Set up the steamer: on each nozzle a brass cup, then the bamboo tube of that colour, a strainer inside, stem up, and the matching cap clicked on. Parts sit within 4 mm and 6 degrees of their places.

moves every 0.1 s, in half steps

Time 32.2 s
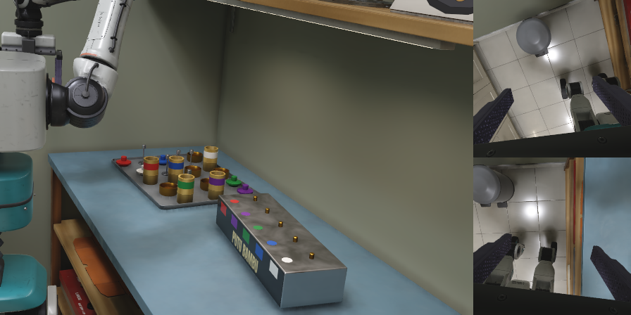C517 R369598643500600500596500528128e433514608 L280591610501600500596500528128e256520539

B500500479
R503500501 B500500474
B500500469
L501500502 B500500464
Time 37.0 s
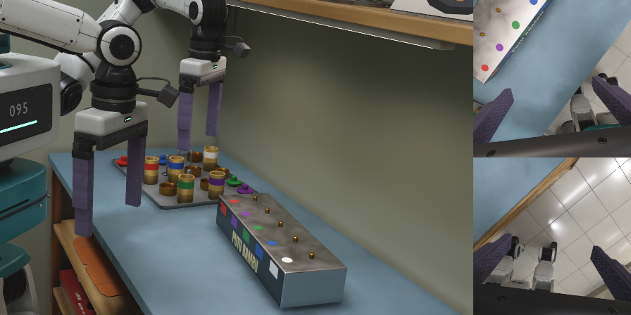C517 R458598467500600500464500407128e390514437 L485591557500600500464500407128e444519620

B500500494
hold
hold
L510504512500500500460e509514511
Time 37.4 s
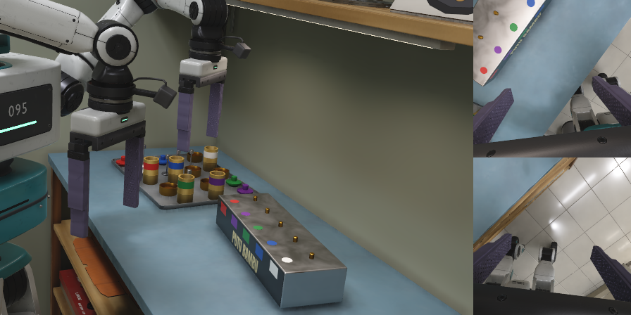C517 R457598466500600500463500407128e390514437 L485591557500600500463500407128e444520620

L523510528500500500460e519532526
L539518546500500500460e530554540
L549526562e533570548
L553536573e529580550
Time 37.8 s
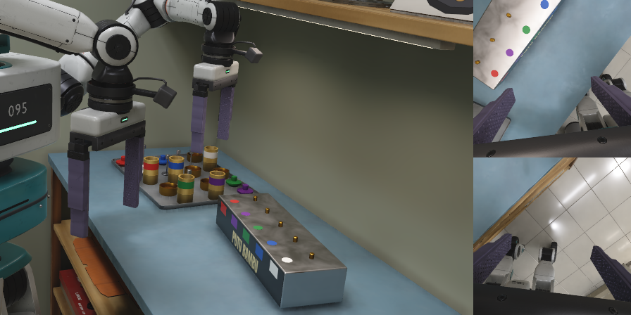C517 R457598466500600500463500407128e390514437 L493594566500600500463499407112e450530628

L554542577502500499460e524584549
L555534583502500499480e515576542
L554520589e503556534
L549514592e492540529
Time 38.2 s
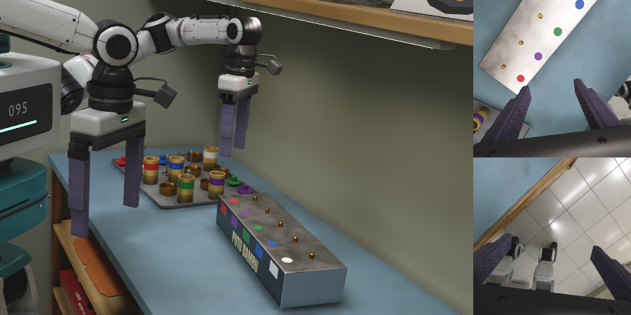C517 R457598466500600500463500407128e390514437 L505601584500600499463499407070e453546637

L544512595e489528524
L540516596e491530523
L535522596502504499500e492536521
L530526599502514503500
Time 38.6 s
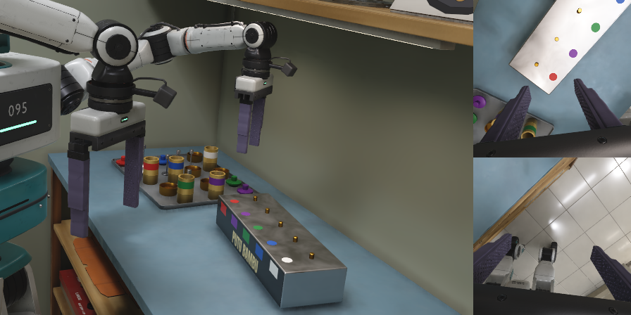C517 R457598466500600500463500407128e390514437 L514605605500600500462499408070e451554642

L524526601503522505500
L517524601506528506500
L511524602507532507500
L504526604507532507500
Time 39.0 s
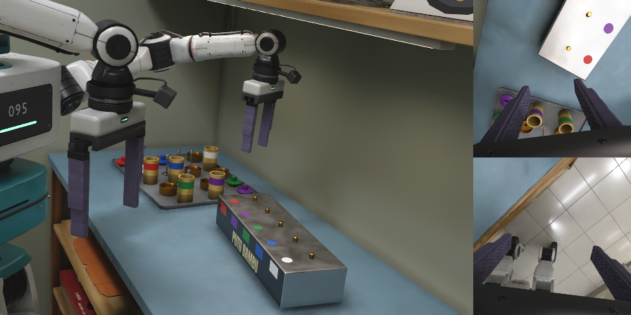C517 R457598466500600500463500407128e390514437 L518611627494600503445499417070e451558644

L500526604506532506500
L493524604508532505500
L486524604509532506500
L481526604509530506500
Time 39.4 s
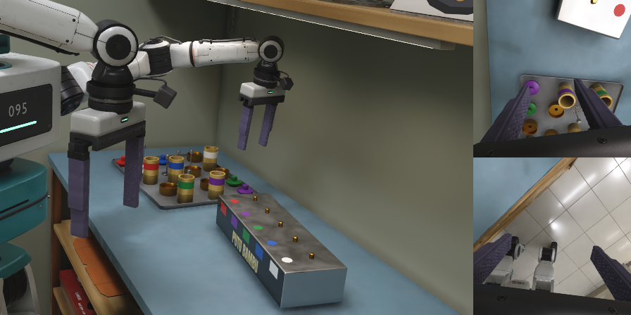C517 R457598466500600500463500407128e390514437 L517616650491599509426499432070e449562646

L476526603508530505500
L470526602509530504500
L466524600509530504500
L462524597509530504500
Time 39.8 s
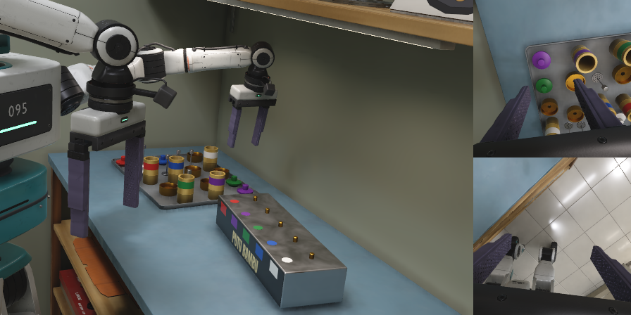C517 R457598466500600500463500407128e390514437 L511622673490598517413500450070e444568651

L459526595508528505500
L455526593508528505500
L452526592509526504500
L450524586508524502500
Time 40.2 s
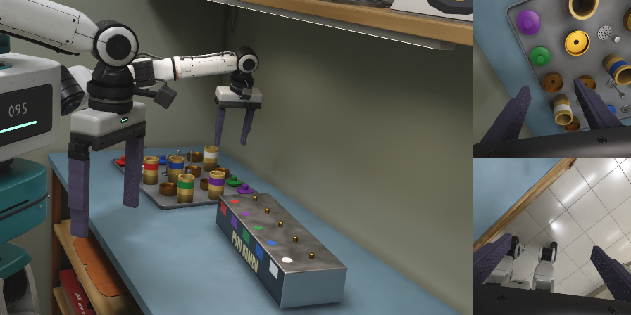C517 R457598466500600500463500407128e390514437 L501628693492597524405500469070e436576655

L453522575507522500500
L463516557507518500500
L475512539506512501500
L487506520
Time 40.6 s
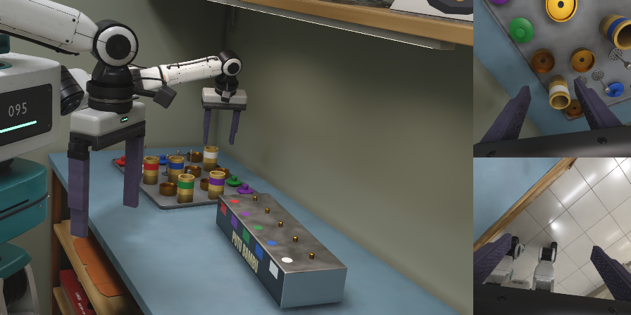C517 R457598466500600500463500407128e390514437 L493631706495596528402500482070e429583658

L497502507501502502500
hold
hold
hold
hold
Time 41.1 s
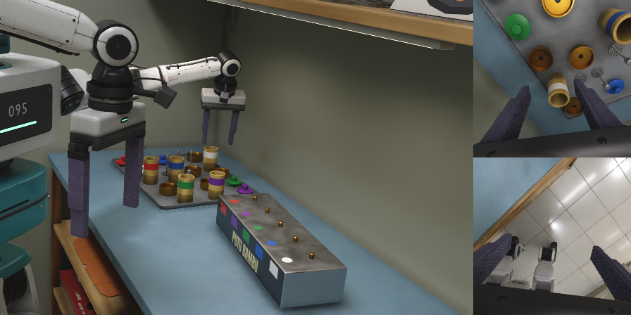C517 R457598466500600500463500407128e390514437 L493632707495596529401500483070e429583658

hold
L502500499
hold
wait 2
L503516498
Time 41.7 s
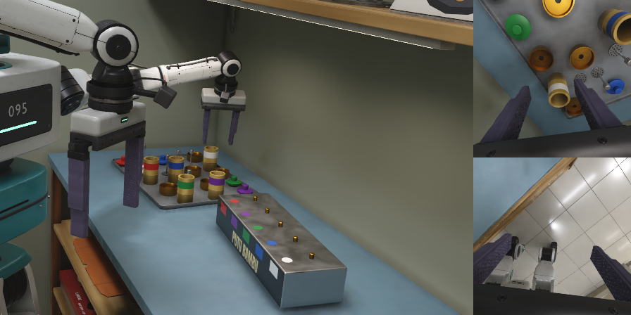C517 R457598466500600500463500407128e390514437 L493632707495596529401500483070e429583658

L510538496
L515558498
L518570495
L518572495
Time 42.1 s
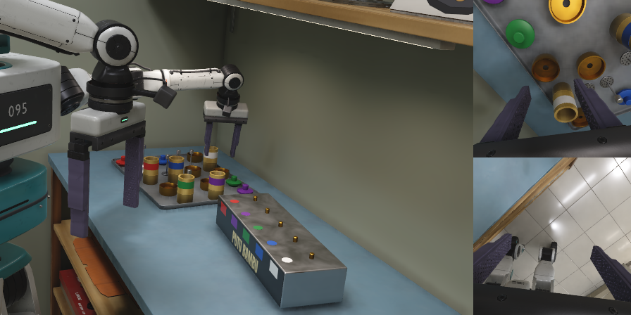C517 R457598466500600500463500407128e390514437 L496643706494596529401499483070e430582657

L515568498
L508552497
L503534498501500497473
L502518499
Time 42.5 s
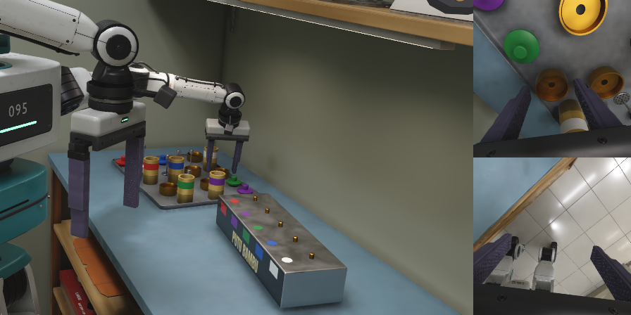C517 R457598466500600500463500407128e390514437 L498655706495595529401500483070e433580657

hold
hold
L500500500e502492503
hold
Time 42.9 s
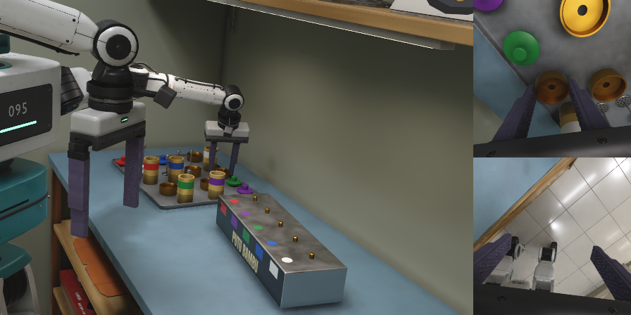C517 R457598466500600500463500407128e390514437 L498656706495595529401501483052e433580657

hold
hold
hold
L500484500
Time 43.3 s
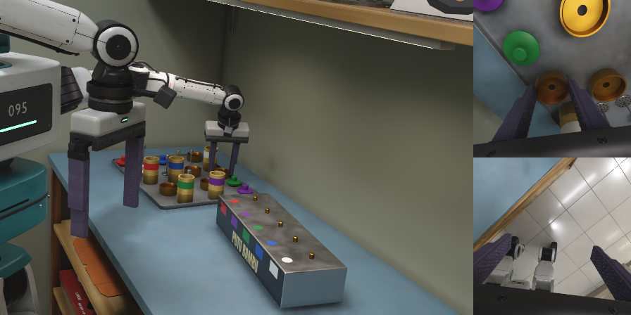C517 R457598466500600500463500407128e390514437 L498656706495595529401500483052e433579657

L502464496
L509448485498502501500
L521440470500506500500
L539450446501510502500
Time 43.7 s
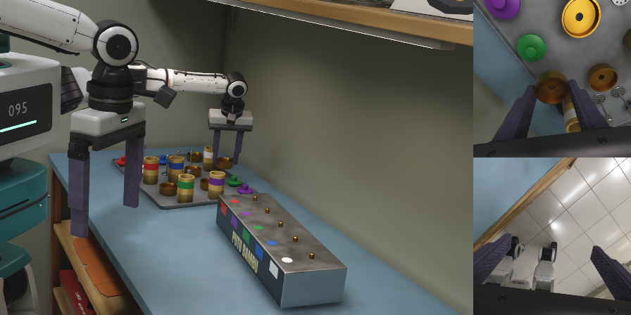C517 R457598466500600500463500407128e390514437 L501644701497596529401501486052e432579657

L550466426501514502500
L557476414500516500500
L556480410500516500500
L554480409498516501500
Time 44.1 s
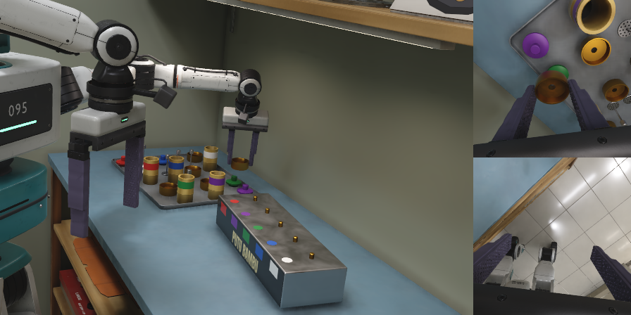C517 R457598466500600500463500407128e390514437 L513639682499595530400500498052e438576655

L552482407497516499500
L552482407499516498500
L551482406500518500500
L548480403500518500500
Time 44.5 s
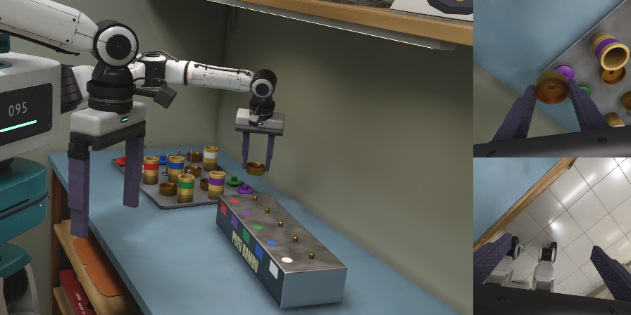C517 R457598466500600500463500407128e390514437 L524635661503595530401500511052e446571650

L545480403500516500500
L542480402499516498500
L542482402497518499500
L539484402498518501500
